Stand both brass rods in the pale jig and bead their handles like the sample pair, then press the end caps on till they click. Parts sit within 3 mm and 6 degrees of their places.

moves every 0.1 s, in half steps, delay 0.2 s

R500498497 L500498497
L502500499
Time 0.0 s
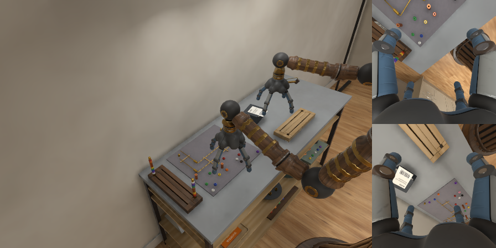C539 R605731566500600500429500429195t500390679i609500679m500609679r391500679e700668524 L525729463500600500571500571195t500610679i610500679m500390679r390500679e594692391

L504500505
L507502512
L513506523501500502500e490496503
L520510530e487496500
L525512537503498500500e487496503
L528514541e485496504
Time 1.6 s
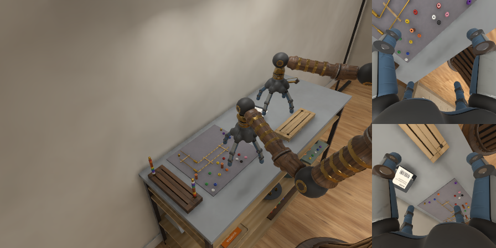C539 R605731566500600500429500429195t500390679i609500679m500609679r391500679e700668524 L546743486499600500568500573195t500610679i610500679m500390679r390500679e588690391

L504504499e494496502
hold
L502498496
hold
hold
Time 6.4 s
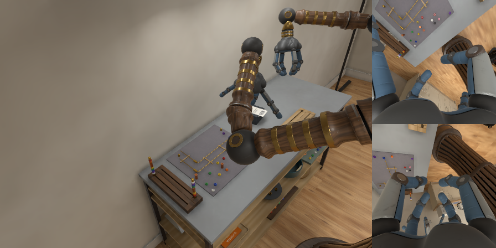C539 R614675557501588453516453413049t500463678i531500677m500531677r469500677e712618554 L549675487500600500567500575034t500533665i646500658m500479663r354500657e528642391

Rt500497502i508500503m500508503r492500503 Lt500496500
R501496492 Lt500496500
Lt500494500
Lt500495500
Lt500495500
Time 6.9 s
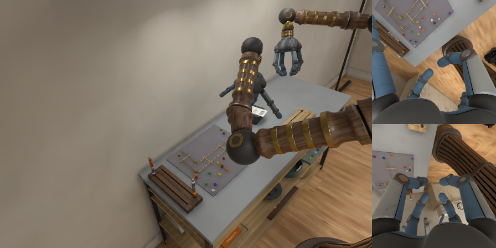C539 R614675557501588453516453413048t500466679i533500678m500534678r467500678e712618554 L549675487500600500567500575021t500524663i646500658m500484663r354500657e528642391

Lt500495500
Lt500497498i498500501m500505497r502500502
R500504497 L501504494t500498500i501500500m500499500r501500500
R500512497e487512500 L501512494m500499500e500510503
R499520496e488522502 L500520497r499500499e498520504
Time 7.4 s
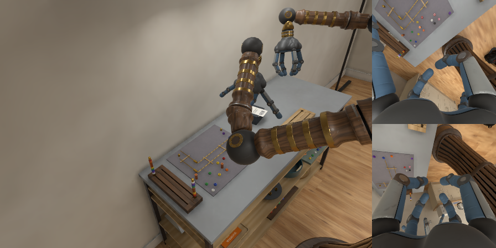C539 R614675557501588453516453413049t500465679i534500679m500534679r466500679e712618554 L549675487500600500567500575011t500517662i644500659m500486662r354500658e528642391

R499526496e488528502 L500528497r495500496e499528506
R500532497e488534502 L500534497r495500496e501534504
R502540496e489540499 L499540496e500538503
R501548494e489546499 L499548496e501542502
R499544496e489544499 L500546497e501542502
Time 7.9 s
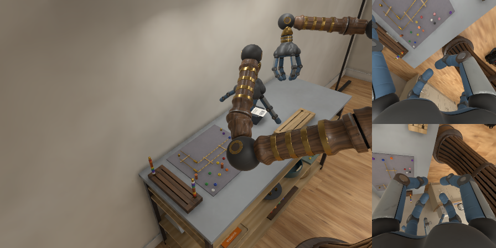C539 R614683557501588453516453413049t500465679i534500679m500534679r466500679e711625554 L549683487500600500567500575013t500517663i646500657m500484663r354500657e528649391

R500540497500500500500e487542500 L502542496e501540504
R500536497e488540502 L501538494e501538504
R501538494e490538500 L499538496e500538503
R501534494e490536500 L500534497e499536506
R500536497e490538500 L500536497e499536506
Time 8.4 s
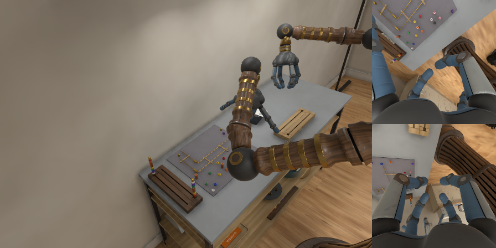C539 R614695557501588452516453413049t500465679i534500679m500534679r466500679e711637554 L549696486500600500567500575013t500517663i646500657m500484663r355500659e528661390

R500538497e490540500 L500540497e500538503
R500538497e490540500 L499538496e500538503
R500536497e490538500 L499536496e501538504
R500534497e490538500 L500534497e501536504
R501534494e490538500 L502536496e501536504
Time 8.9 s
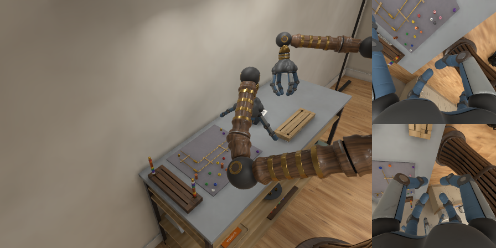C539 R614707557501588452516453413049t500465679i534500679m500534679r466500679e711648554 L548707486500600500567500575013t500517663i646500657m500484663r355500659e528672390

R501534494e490538500 L502536496e500536503
R500536497e490536500 L500536497e498536504
R500538497e490540500 L500538497e500538503
R500538497e490540500 L500538497e500538503
R499538496e490540500 L499540496e500538503
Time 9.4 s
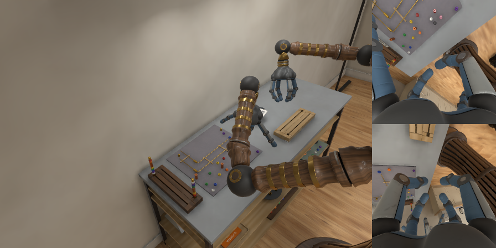C539 R614717557501588452516453413049t500465679i534500679m500534679r466500679e711658554 L549717486500600500567500575013t500517663i646500657m500484663r355500659e528682390

R499536496e490540500 L499538496e500538503
R500538497e490540500 L500538497e501540504
R500538497e490540500 L500538497e501540504
R502538496e490540500 L502538496e500538503
R502536496e490538500 L502538496e500536503
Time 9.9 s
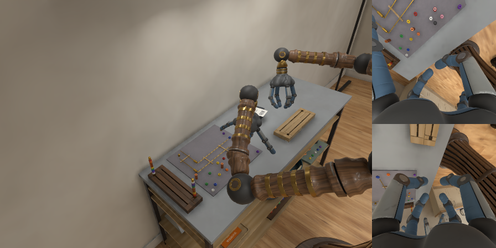C539 R614728557501588452516453413049t500465679i534500679m500534679r466500679e711670554 L549729486500600500567500575013t500517663i646500657m500484663r355500659e528694390

R500538497e490538500 L500538497e500538503
R500538497e490540500 L500538497e500540503
R499538496e490542500 L500538497e500540503
R499538496e490540500 L500540497e500540503
R500538497e490540500 L500540497e500540503
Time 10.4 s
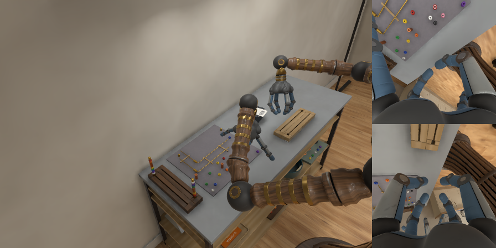C539 R614740557501588452516453413049t500465679i534500679m500534679r466500679e711681554 L549740486500600500567500575013t500517663i646500657m500484663r355500659e528705390

R500534497e491538502 L499536496e498538504
R500528497e491536502 L499528496e497534505
R500518497e491526502 L500518497e498524504
R502510496e490514500 L500510497e501512504
L502504496e500502503
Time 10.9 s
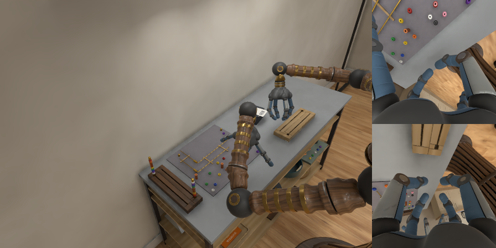C539 R614749557501588452516453413049t500465679i534500679m500534679r466500679e711692554 L549750486500600500567500575013t500517663i646500657m500484663r355500659e528716391

L502502496e500500503
hold
hold
B502502500
B506508500
R497500497 B513517499
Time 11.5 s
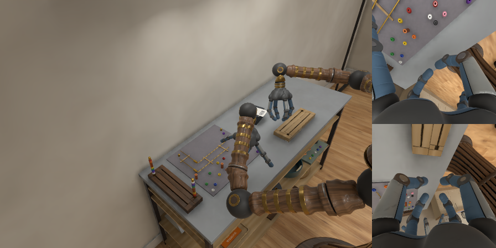C539 R614750557501588452516453413049t500465679i534500679m500534679r466500679e711694554 L549750486500600500567500575013t500517663i646500657m500484663r355500659e528717391

R493500495 B520525499
B527533499
B532539499
B536544498
B538548498
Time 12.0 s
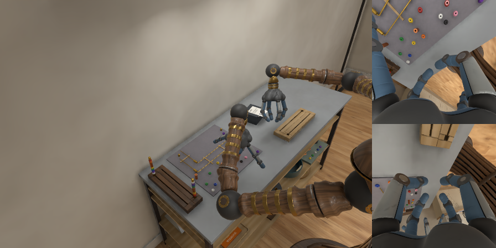C539 R601750555501588452516453413049t500465679i534500679m500534679r466500679e697694552 L536750485500600500567500574013t500517663i646500657m500484663r355500659e514717389

B539550498
B540550498
B539549498
B537546498
B534542499
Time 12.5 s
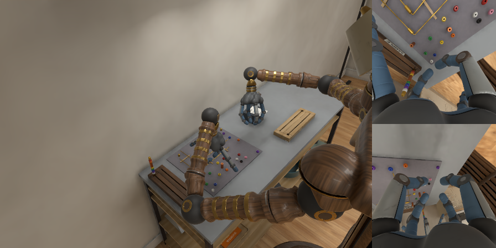C539 R568750552500588452516453413049t500465679i534500679m500534679r466500679e665694549 L502751482500600500567500574013t500517663i646500657m500484663r355500659e480717387

B530537499
B525530499
B518523499
B511515500
B505506500
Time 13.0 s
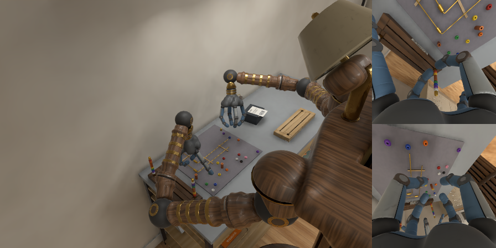C539 R540750550501588453515453413049t500465679i534500679m500534679r466500679e638694546 L474751480500600500568500574013t500517663i646500657m500484663r355500659e452718385

hold
hold
hold
hold
hold
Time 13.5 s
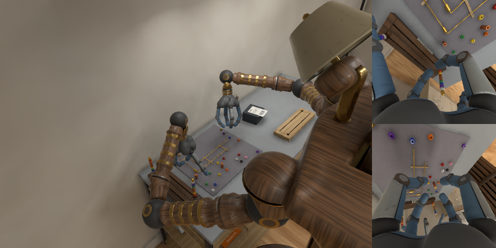C539 R536750549500588452515453413049t500465679i534500679m500534679r466500679e634694545 L470750480500600500568500574013t500517663i646500657m500484663r355500659e447718385

hold
hold
hold
R502480506e491472508 L504506517e494480515
R501458517e489446514 L504514540e487458531
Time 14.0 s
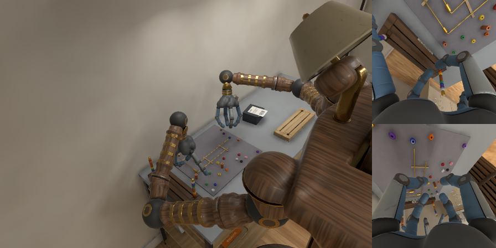C539 R535750549500588452515453413049t500465679i534500679m500534679r466500679e633694545 L469751480500600500568500574013t500517663i646500657m500484663r355500659e447717385

R501434533e484440515 L506524565e486440550
R503418542e481426515 L508530583e504452569
R504406546e477412513 L510532595e524476581
R504402546e472418510 L514536597e538490585
R503406544e471416506 L513542595e544492583
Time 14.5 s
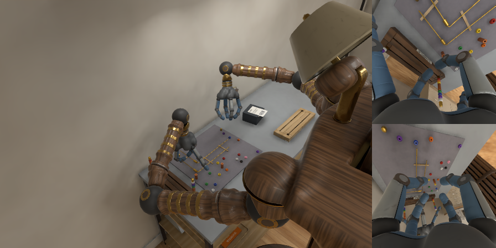C539 R536737557500588452515453413049t500465679i534500679m500534679r466500679e632680548 L471756494500600499568501574013t500516663i646500657m500484663r355500659e446707396

R502414540e468426502 L509552588e546496576
R501434530e469452500 L509568568e547514557
R501456517e473466499 L505578545504502502500e546534537
R501476507e479478499 L502566522
L501546504
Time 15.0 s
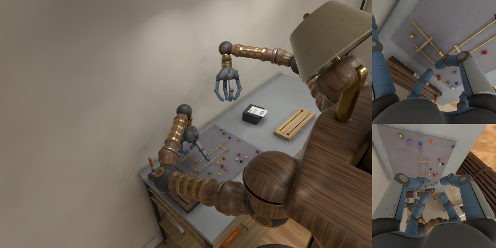C539 R537714569500588452515453413049t500465679i534500679m500534679r466500679e628659550 L474770519501600498568501574013t500516663i646500657m500484663r355500659e457706417

L500522497
R501498494
L500500497
hold
hold
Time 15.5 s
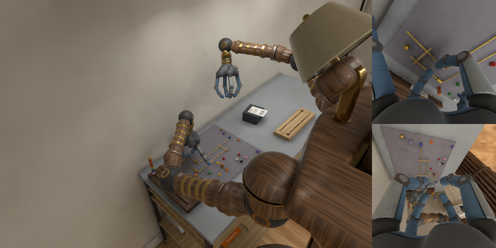C539 R537711570500588452515453413049t500465679i534500679m500534679r466500679e627656549 L475781523500600500568500573013t500516663i646500657m500484663r355500659e462711418

hold
hold
L502510496
L503524497
L503538497500498500500
L503542497e516510507
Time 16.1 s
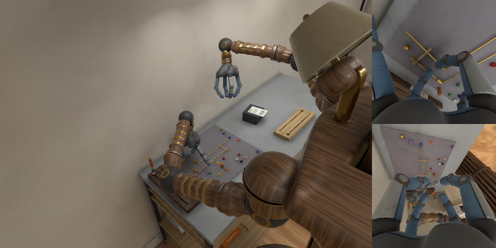C539 R537711570500588452515453413049t500465679i534500679m500534679r466500679e627656549 L475782523500600500568500573013t500516663i646500657m500484663r355500659e462712418

L500536497
L500526497
L502514496
hold
hold
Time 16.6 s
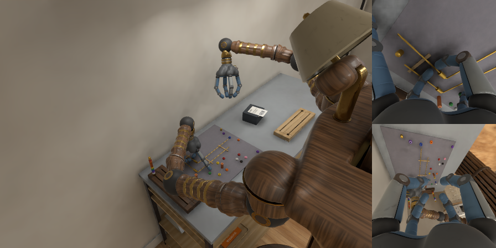C539 R537711570500588452515453413049t500465679i534500679m500534679r466500679e627655550 L475793523500600500568500574013t500516663i646500657m500484663r355500659e465715418

hold
Lt500495500m500504500
hold
Lm500505500
Lt500495500m500505500
Lm500504500
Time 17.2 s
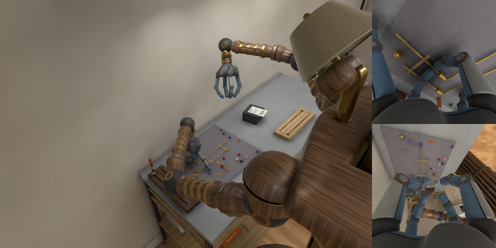C539 R537711570500588452515453413049t500465679i534500679m500534679r466500679e627655550 L475793523500600500568500574007t500513663i646500657m500486663r355500659e465716418

Lt500498500m500505500
Lt500499498i498500502m500504497r499500499
Lt500496495i494500505m500508493r503500502
Lt500493493i492500506m500511490r507500506
Lt500493495i492500506m500509492r509500507
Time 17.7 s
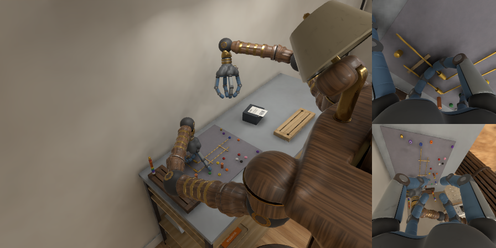C539 R537711570500588452515453413049t500465679i534500679m500534679r466500679e627655549 L475793523500600500568500574000t500510663i645500658m500491663r356500659e465716418

Li492500506m500509493r508500506
Li492500506r508500506
Lt500497498i492500505m500504498r507500505
Lt500500501i492500505m500502500r503500502
Li496500503r500500499
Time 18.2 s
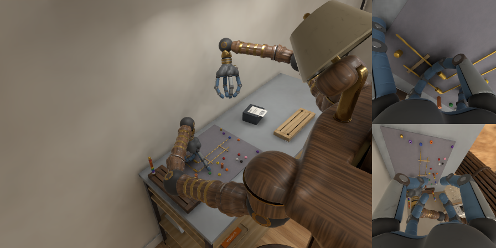C539 R537711570500588452515453413049t500465679i534500679m500534679r466500679e627655549 L475792523500600500568500574000t500507660i633500667m500492660r365500667e465715418

Li499500501r498500499
L500494497501500504500t500499500i501500500r501500500
L502480499498500510500r503500502
L504462499500500518500t500498499i502500499m499503498r502500501
L507448497504502527500r501500501e492476509
